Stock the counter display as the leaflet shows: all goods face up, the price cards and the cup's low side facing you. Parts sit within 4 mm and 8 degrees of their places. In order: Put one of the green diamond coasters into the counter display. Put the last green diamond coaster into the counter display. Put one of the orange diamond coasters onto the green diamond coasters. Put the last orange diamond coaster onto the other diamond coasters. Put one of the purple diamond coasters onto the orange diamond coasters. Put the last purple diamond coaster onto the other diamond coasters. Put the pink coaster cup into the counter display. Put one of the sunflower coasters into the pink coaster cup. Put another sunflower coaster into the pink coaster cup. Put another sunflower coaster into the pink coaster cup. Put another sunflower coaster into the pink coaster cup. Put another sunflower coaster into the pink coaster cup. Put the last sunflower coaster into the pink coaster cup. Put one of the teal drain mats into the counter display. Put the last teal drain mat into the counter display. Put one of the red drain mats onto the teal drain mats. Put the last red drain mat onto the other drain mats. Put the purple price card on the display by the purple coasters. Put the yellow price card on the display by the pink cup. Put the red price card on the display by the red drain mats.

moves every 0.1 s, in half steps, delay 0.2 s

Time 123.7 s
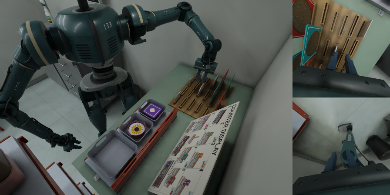C545 R373739370532591525456491589030e340616354 L579641422495600499417496555024e551563488

L511526507
hold
L500500500499500498500
hold
hold
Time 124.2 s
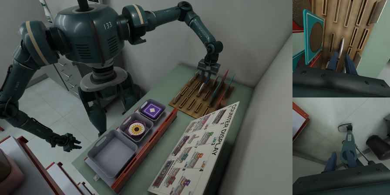C545 R373739370532591525456491589030e340616354 L584646425500600500421499562024e551563488

L499522498
L499542498
L500548500498500501500
L502540499
L500524500
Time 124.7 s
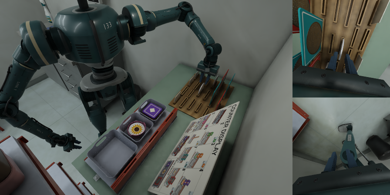C545 R373739370532591525456491589030e340616354 L584651425500600500421500562024e552564485

hold
hold
hold
L500498500500500500476
hold
hold
